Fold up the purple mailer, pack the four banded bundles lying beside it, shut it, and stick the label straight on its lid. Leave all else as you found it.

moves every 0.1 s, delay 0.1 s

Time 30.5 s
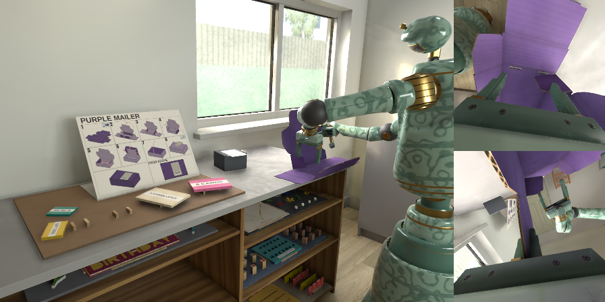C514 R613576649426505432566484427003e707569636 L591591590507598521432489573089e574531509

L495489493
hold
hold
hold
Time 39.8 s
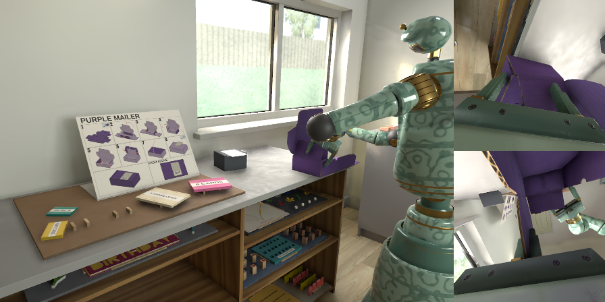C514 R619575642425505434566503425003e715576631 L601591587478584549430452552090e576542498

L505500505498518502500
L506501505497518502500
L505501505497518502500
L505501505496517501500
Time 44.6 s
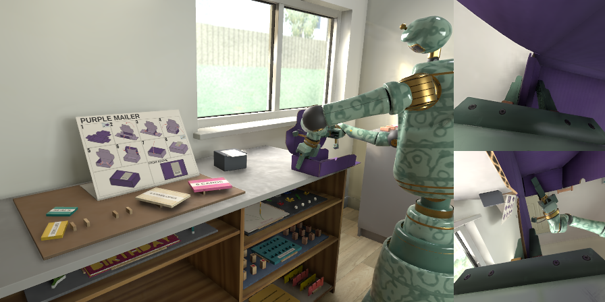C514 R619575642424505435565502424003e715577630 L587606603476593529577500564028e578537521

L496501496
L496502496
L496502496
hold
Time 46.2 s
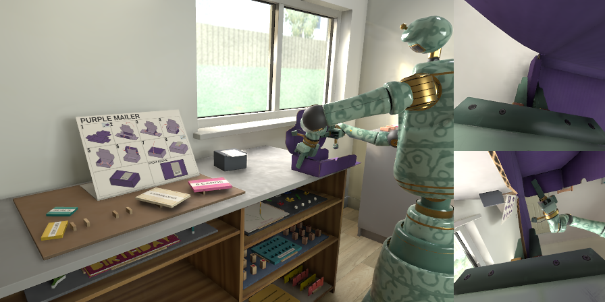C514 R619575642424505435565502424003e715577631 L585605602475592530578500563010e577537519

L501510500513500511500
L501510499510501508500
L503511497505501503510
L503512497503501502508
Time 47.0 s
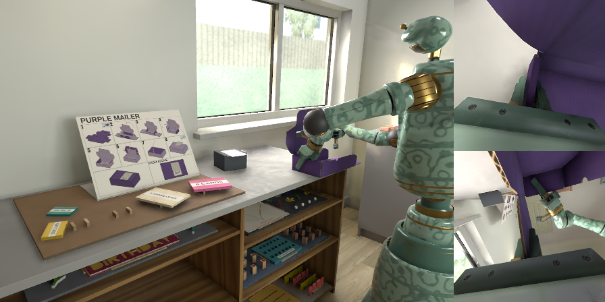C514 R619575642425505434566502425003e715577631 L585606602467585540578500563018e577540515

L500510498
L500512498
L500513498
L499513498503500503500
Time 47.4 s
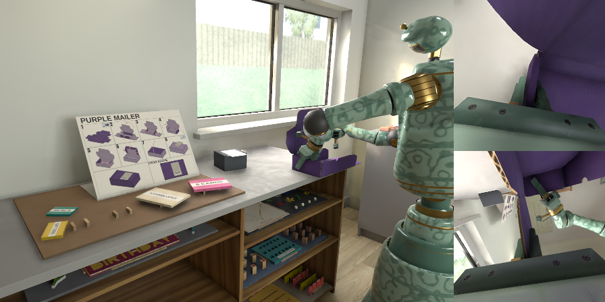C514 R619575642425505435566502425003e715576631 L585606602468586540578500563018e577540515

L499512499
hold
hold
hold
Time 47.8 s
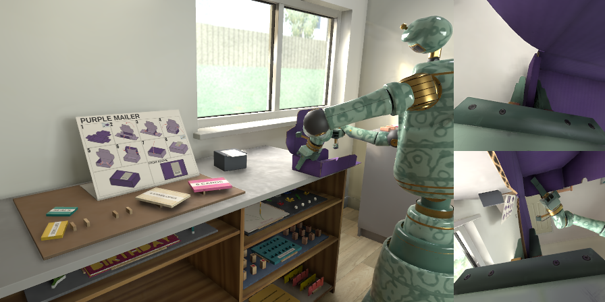C514 R619575642425505435566502425003e715577631 L585607602468586539578500563018e577540515

L499513499
L499514499e503507497
hold
hold
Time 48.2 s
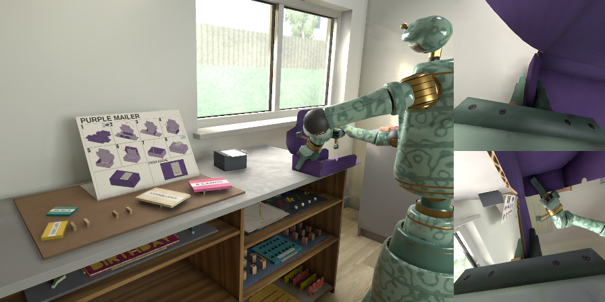C514 R619575642425505434566502425003e715576631 L585607602468586539578500563018e577540516

hold
hold
hold
hold
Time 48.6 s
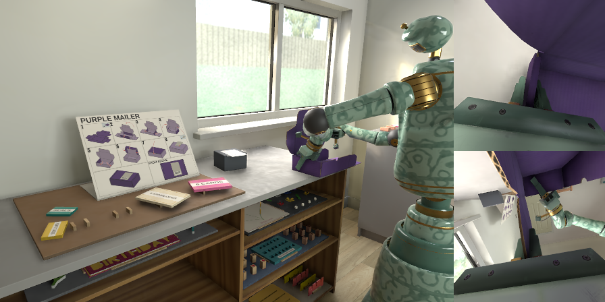C514 R619575642425505434566502425003e715576631 L585607602469587539578500563018e577539516

L499515499
L499516499
hold
hold
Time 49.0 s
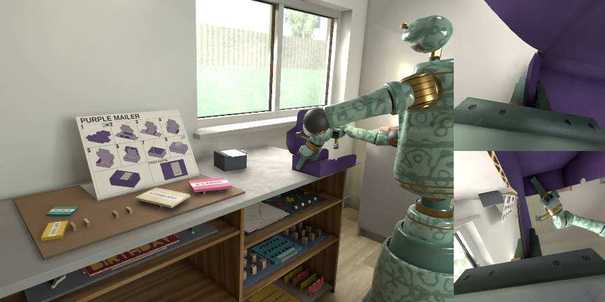C514 R619575642425505434566502425003e715576631 L585607602469587539578500563018e577539516

L498517499505500505496
hold
L498519499
hold
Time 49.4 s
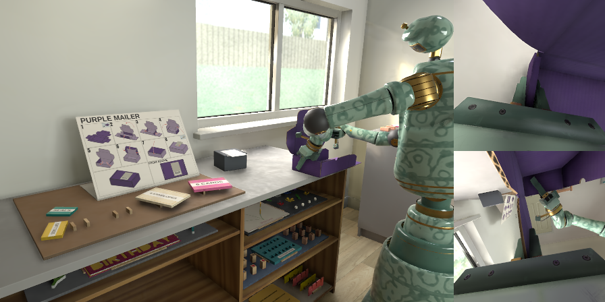C514 R619575642425505434566502425003e715576630 L585607602469587539578500563014e577539516

L499520499
hold
hold
L499520498505499503486
hold
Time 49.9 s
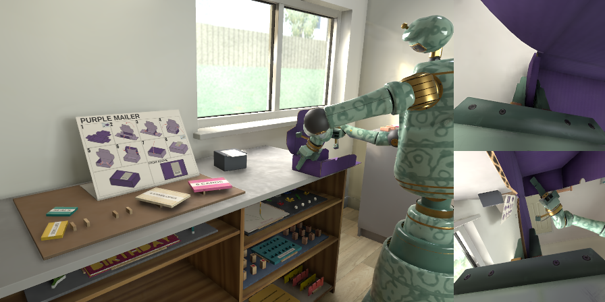C514 R619575642425505434566502425003e715576630 L585607602468586539578501562014e578539516

hold
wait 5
L500520500505500504510
L500520500505500504509
hold
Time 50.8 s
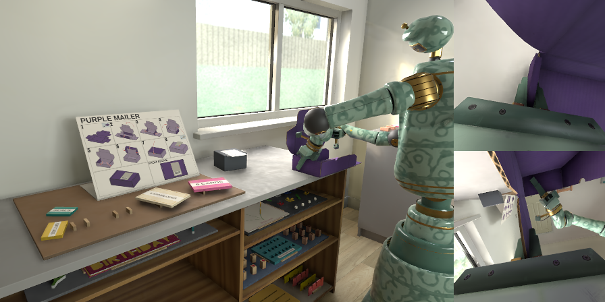C514 R619575642425504435566502425003e715576630 L585607602468587538578501563011e578539516

hold
L499520498505500505500
L498521498503500507500
L497522497501499508500
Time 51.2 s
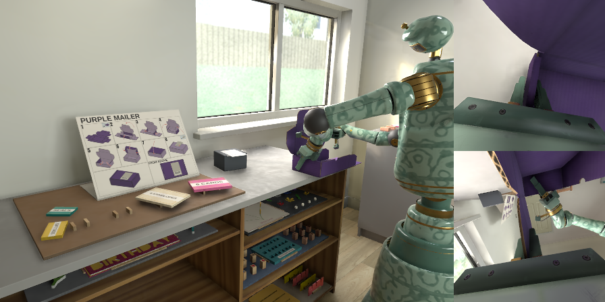C514 R619575642425504434566502425003e715576630 L585607602468586539578501562018e578539516

L497522497501499508500
L497522497502499507500
hold
L498522498
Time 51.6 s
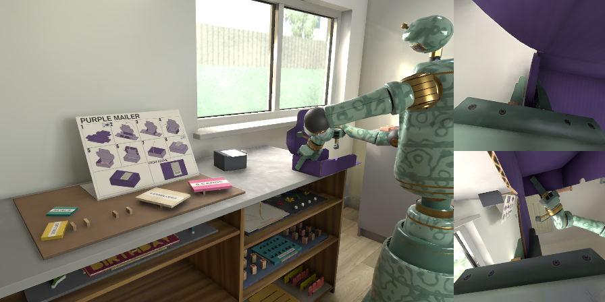C514 R619575642425504435566502425003e715576630 L584607602464587534578508562018e578539518

hold
hold
L498524498
L498526498
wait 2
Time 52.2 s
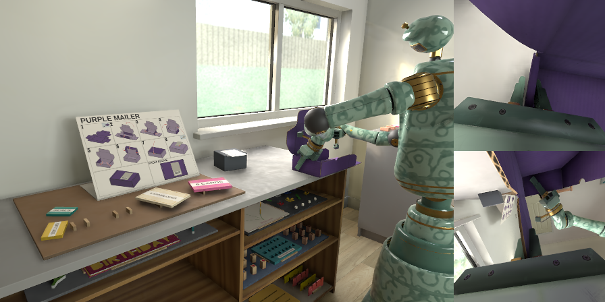C514 R619575642425505435566502425003e715576630 L584607602463586535578509561018e578539519

L501519497504498503500
L503513496503498502500
L505506497
L505499498504498505532
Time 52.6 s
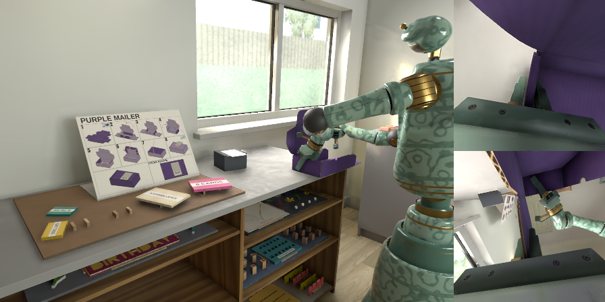C514 R618575642425504434566502425003e715576631 L585607601465588532578508562018e578539519

L504496500502498506500
L504496502499499506500
L504495503497500505500
L504496503497500504500
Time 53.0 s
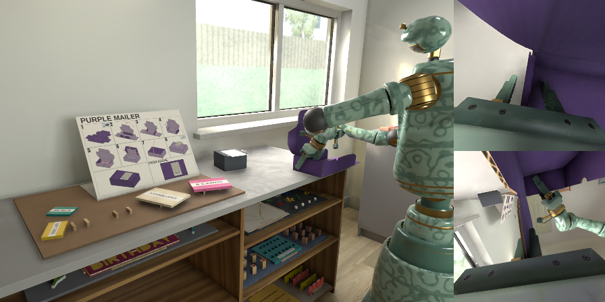C514 R619575643425504434567502425003e714576631 L587606601460586530576514563050e579539521

L503498502498500503500
hold
L500500500
hold
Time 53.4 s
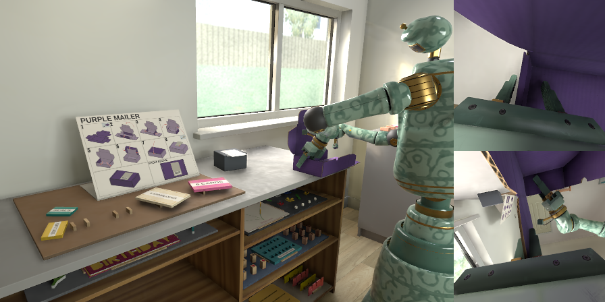C514 R619575642425504434567502425003e714576631 L588605602457586528576518563050e580539524

hold
hold
hold
L500501500
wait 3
R500500499501500500540 L500501498503499496500
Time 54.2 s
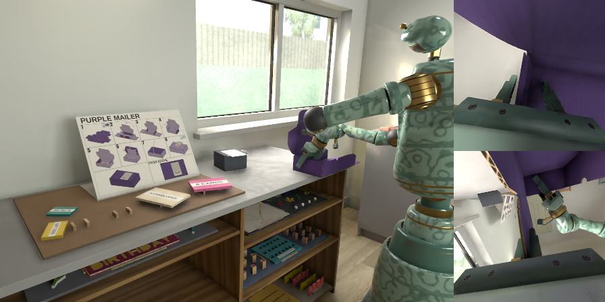C514 R619575643425504434567502425003e714576631 L588605602457586528576518563050e580539524

R500500499501500500540 L500503496506498492494
R500500500500500500540 L499504494508498491500
R503500502500500500540 L499503495507498492460
R516499514501500500540 L500502497504499495460
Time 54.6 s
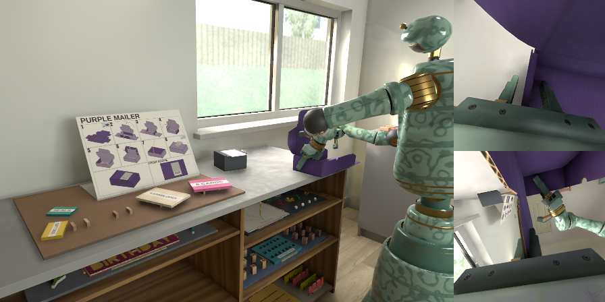C514 R619575643425504434567502425003e714576631 L587606600465587534575504566030e578540518

R530498527501500500540 L500500499502500498486
R540497538501500500540 L498501497
R536497531500499500540
R522498519500500500540 L497500500
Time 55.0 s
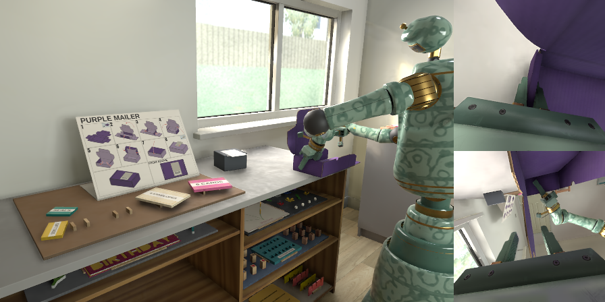C514 R631575654425505434567503425063e721574636 L587606600468587536575500566009e578540515

L493500501
L494502501
L498505501
L500505500
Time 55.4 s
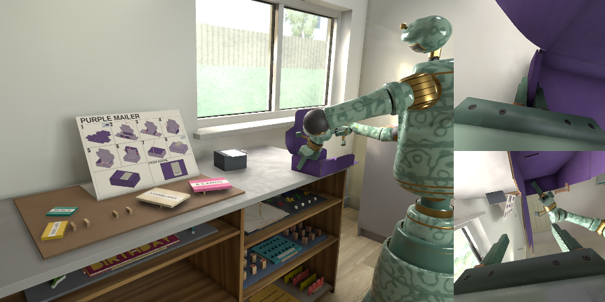C514 R635574657425505434566503425088e723572638 L585606600468587536575500566009e577540515

hold
hold
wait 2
R499500501
hold
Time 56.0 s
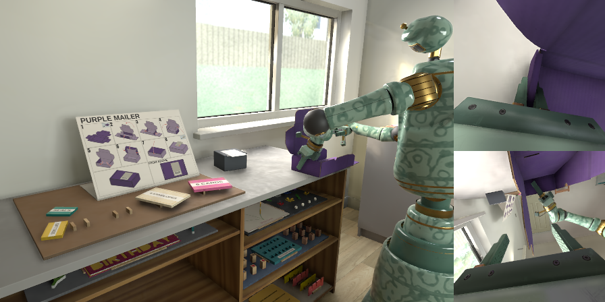C514 R635574657425505434566503425088e723572638 L585606600468587537575500566009e577540515

hold
hold
R501507499505500494500
R503515499511501488500
R505517500513502486500
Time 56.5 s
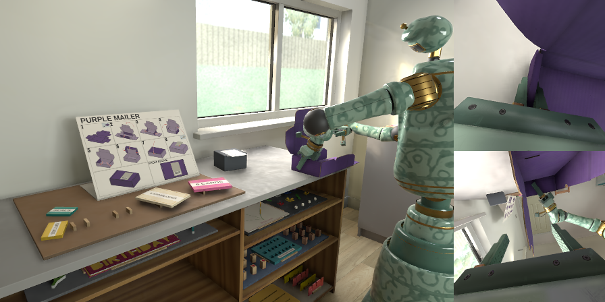C514 R635575657426509434567503425088e724571639 L585606600468587537575500566009e577540515

R505517500513503487500
R505517500513503487500
R505517500512502487500
R506517500512502486500
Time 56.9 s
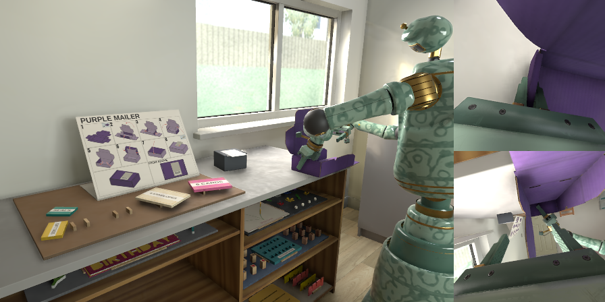C514 R637583657428536441564504424088e729571640 L585606601468587537575500566009e577540515

R506517500513502486500
R506516501513502487500
R506516501513502487500
R507516501513503486500
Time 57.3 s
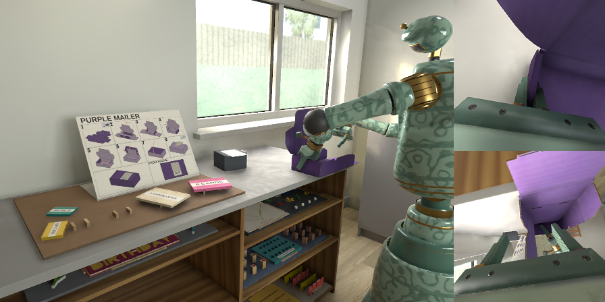C514 R639590657436560452563506423088e733569642 L585606600468587537575500566009e577540515

R507516501513503486500
R505515500512502487500
R502514497510501489500
R493510490507501492500
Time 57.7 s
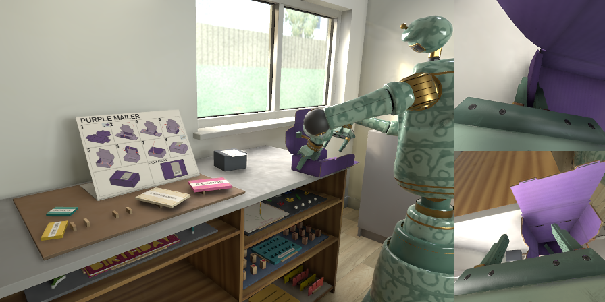C514 R642597657448579468561508421088e734568643 L585606600468587537575500566009e577540515

R487507482504501496500e487507494
R496504478
R511501476
R519499476
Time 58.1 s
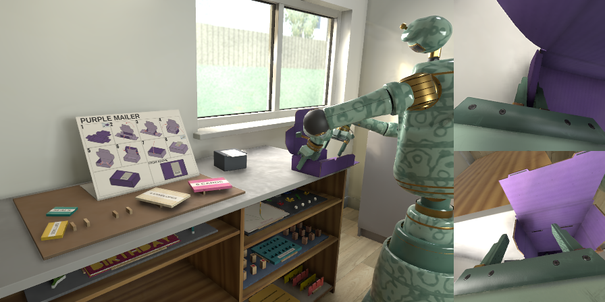C514 R639601650454585474561509421088e732570642 L585606600468587537575500566009e577540515

R517500476500499499500
R504501476502499497500
R491503476504500494500
R485506476506500493500e475506497
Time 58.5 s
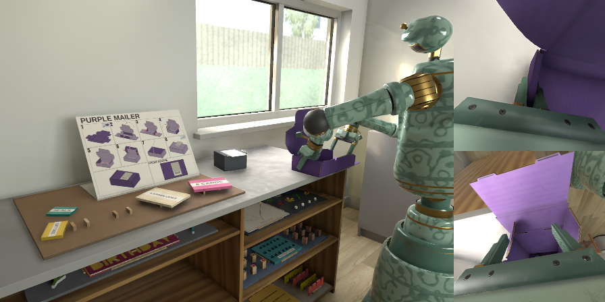C514 R645601640456586476561510422088e739571640 L585606600468587537576500566009e577540515

R484508477506500492500e472506495
R484509479506500492500e470504495
R482508482507499492500e468501495 L500505500
R479504488507499492500e463498496
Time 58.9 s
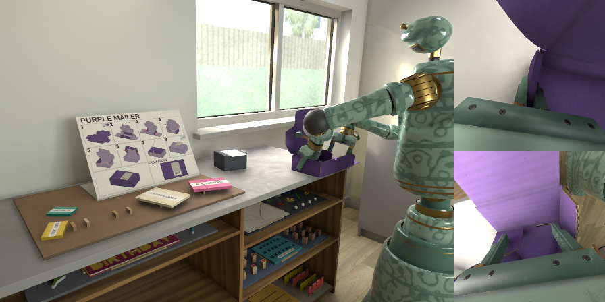C514 R639604630466593484562510422088e727573638 L585606600468587537575500566009e577540515

R475500494507500492500
R473499500506500493500
R474500505505500494500
R483500504
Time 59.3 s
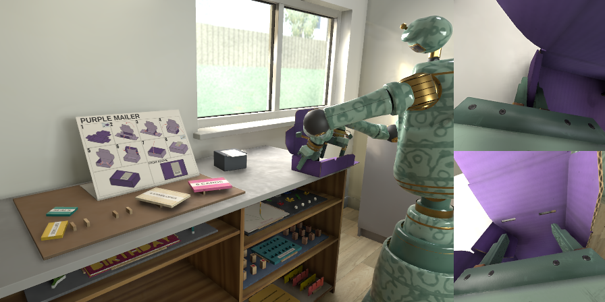C514 R629605627477597494563510423088e711571637 L585606600467587537575500566009e577540515

R497500501
R518499499
R535496499
R537484504
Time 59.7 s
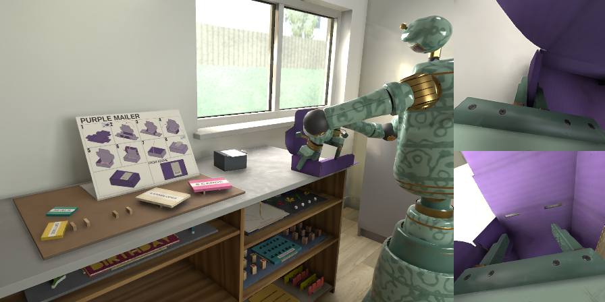C514 R627605628480598496563510423088e708569637 L585606600467587537575500566009e577540515

R530470510499499501500
R523461515498499501500e519481523
R519460515498500501500e515478522
R511473511
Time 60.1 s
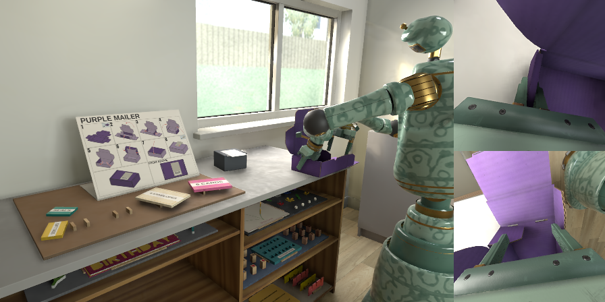C514 R641594631478597495564511424088e720565645 L585606600468587537575500566009e577540515

R505489505499500500500
hold
R500499500
hold
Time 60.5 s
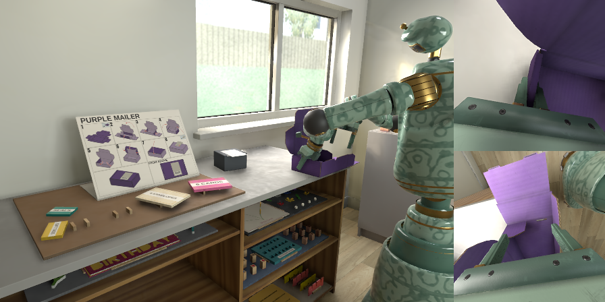C514 R644587634477597494564510424088e723561649 L585606601468587537575500566009e577540515

hold
R514501491498500499460
R528502481496499499460
R534503477496499498460e527501501
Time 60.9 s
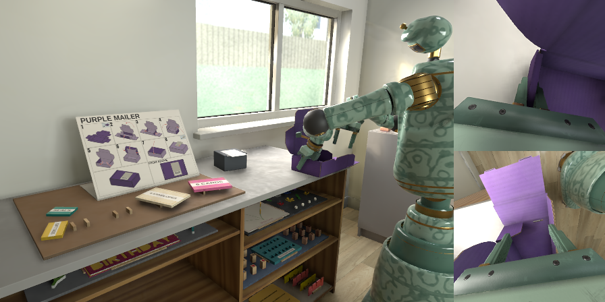C514 R648587632478597492564508423061e724560650 L585606601468587537575500566009e577540515

R533503476495499498460e526501499
R533504477495499498464e527500499
R531506478495499498500e526501497
R517518484497499498500e517510490
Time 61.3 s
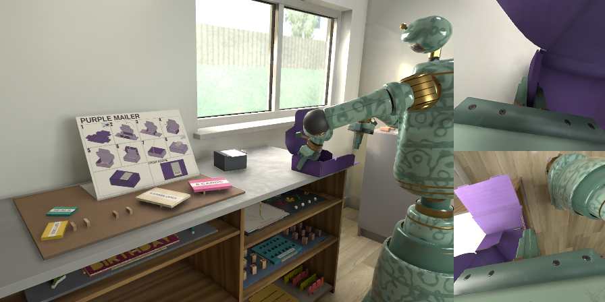C514 R662589622480597486565502424000e736560650 L585607600468587537575500566009e577540515

R501531491e507520481
R493538495500500500500e503525477
R493536498502500500500e502522479
R495523508507500497500
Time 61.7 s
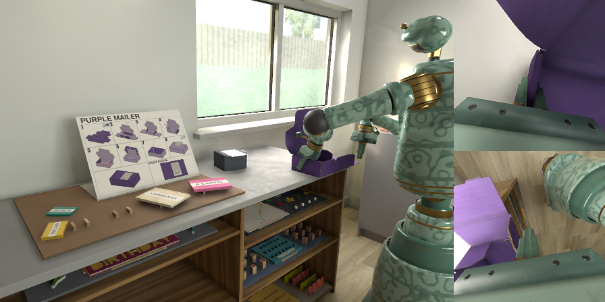C514 R663602618481597484565500424000e741568643 L585607600468587537575500566009e577540515

R496508520513501494500
R492500525513501495500
R487499524510501498500
R481499518506501500500
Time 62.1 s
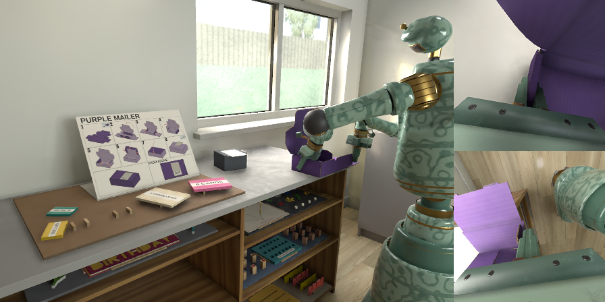C514 R660606626488599500565508425000e736569642 L585607600468587537575500566009e577540515

R475498512
R472498504500500499500e472502497
R471498496498500498500e468502495
R472498490496500497500e467500495
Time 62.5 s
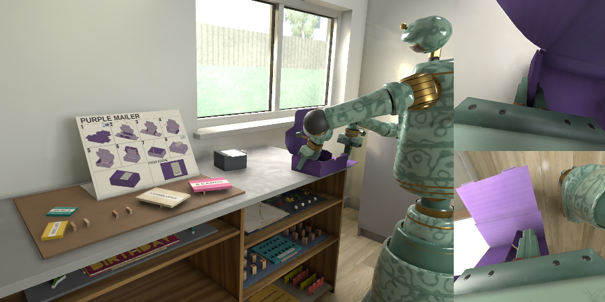C514 R649605630489599502565509424000e726569642 L585607600467587536575500567009e577540515

R473498487496499497500
R478499482497499498500
R483500476498500499500
R491500472
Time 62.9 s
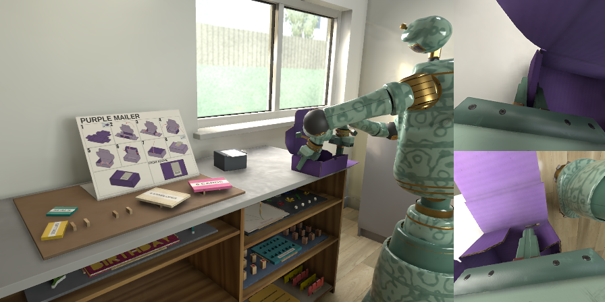C514 R639605623493600497566503425000e713568640 L585607600468587537575500566009e577540515

R497501472
R499501482
R500500497
R503498516e507499504
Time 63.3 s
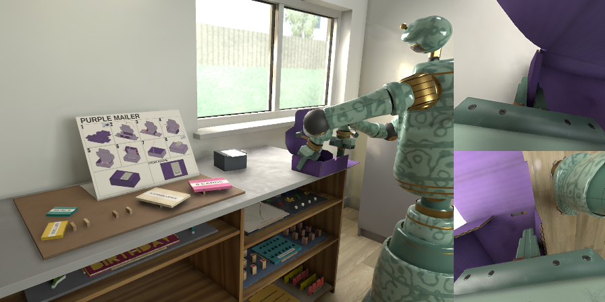C514 R637605614493600497565503424000e708569637 L585607600468587537576500565009e577540515

R508495532e514496510
R519492534e522493516
R529490528499500500540e531492517
R534493519497501504540
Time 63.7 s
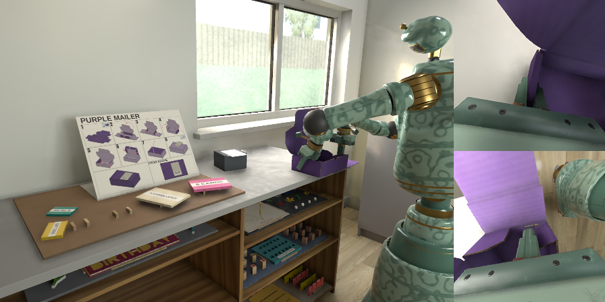C514 R643602626493600497565502424000e714567641 L585607600468587537575500566009e577540515

R534498512495502509540
R534503507493503512540
R532505506492503513540
R532506505492503514531e562504481
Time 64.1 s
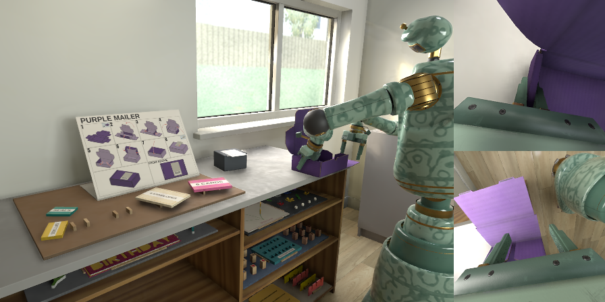C514 R658602631478597489562505422089e736568643 L585607600468587537575500566009e577540515

R532506505492504514500e562500477
R532505506492504514500e560494475
R532504506491503514500e556490472
R532505506491503514500
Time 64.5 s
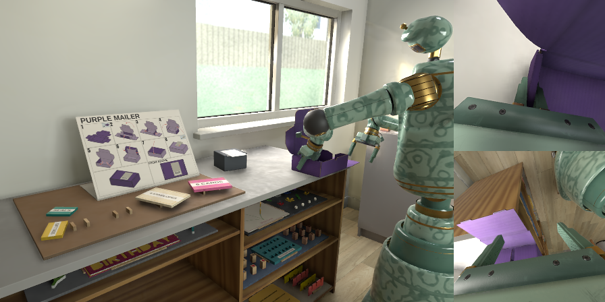C514 R672604633457588479557508418110e762568634 L585607600468587537575500566009e577540515

R531505506492504514500
R531504506492504514500
R529504506493503513500e526497463
R519503504496502508500e514500475
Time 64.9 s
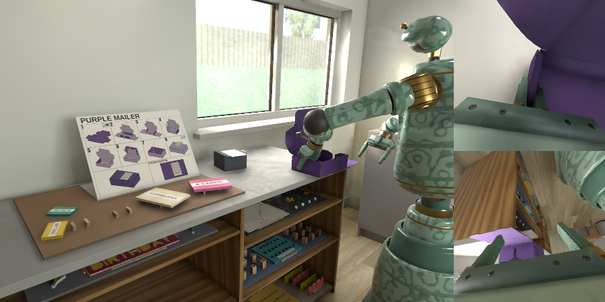C514 R685605636439574472550509414110e782563619 L585607600468587537575500566009e577540515

R507502501498501503500
hold
R500500500
hold
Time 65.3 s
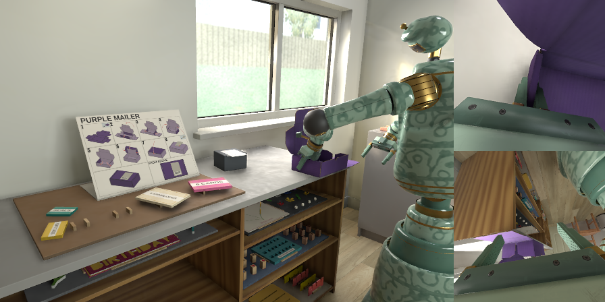C514 R689606637434570471549509413110e785563613 L585607600468587537575500566009e577540515

hold
R498511498
R496523496
R495527495
